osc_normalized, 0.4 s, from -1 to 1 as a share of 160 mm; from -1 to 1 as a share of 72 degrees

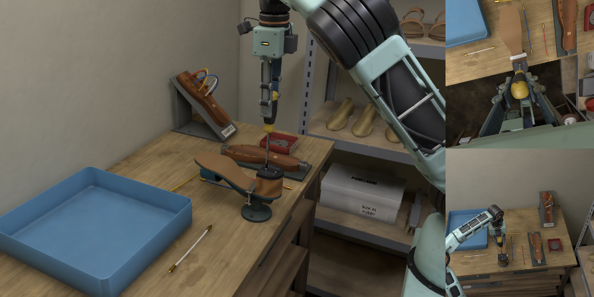R 457 -170 314, 0 0 -100, 3 -100 0, 30. Base. Camera 127 677 657, 42 -79 -45, -88 -47 0

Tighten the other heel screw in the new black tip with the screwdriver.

[0.000, -0.006, 0.024, 0.006, 0.004, 0.525, 0.69, 0.000, 0.000, 0.000]
